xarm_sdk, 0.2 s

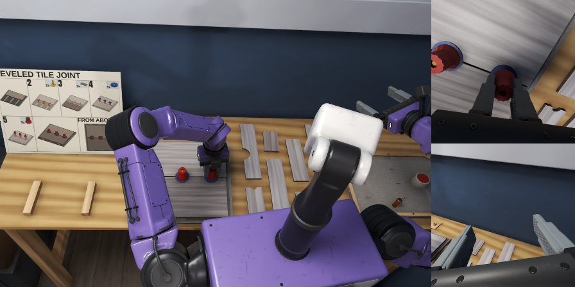R 416 -376 392, 94 16 -29, 23 -95 21, 94. L 467 65 60, 0 0 -100, 6 -100 0, 28. Base. Camera -183 236 1048, 60 -16 -78, -19 -98 6
right.set_servo_cartesian([416.1, -375.7, 392.3, 144.7, -69.1, 46.8])
right.set_gripper_position(850)
left.set_servo_cartesian([467.0, 65.2, 60.3, 179.9, -0.1, 3.2])
left.set_gripper_position(251)
base.move(0.0, 0.0, 0.0)

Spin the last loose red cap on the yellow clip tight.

right.set_servo_cartesian([415.9, -375.1, 392.6, 144.6, -69.1, 46.9])
left.set_servo_cartesian([466.3, 65.7, 59.7, 179.7, 0.0, -35.4])
left.set_gripper_position(207)
